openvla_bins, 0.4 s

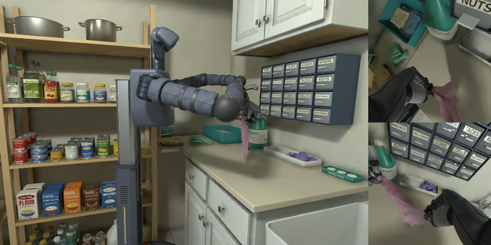R 337 0 1092, 0 90 44, 99 -6 13, 0, tips 15 40 125, 21 51 126, 4 48 126, -13 47 122, -27 49 109. L 345 -28 1289, -2 89 -46, 7 -46 -89, 0, tips 14 -43 125, 22 -51 126, 4 -50 125, -13 -47 122, -27 -49 109. Base. Camera 1286, 1 -99 -13

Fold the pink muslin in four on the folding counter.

109 150 131 125 128 125 0 128 128 128 128 128 128 128 128 128 128 128 128 128 128 128 110 150 132 130 130 123 1 128 128 128 128 128 128 128 128 128 128 128 128 128 128 128 128 128 128
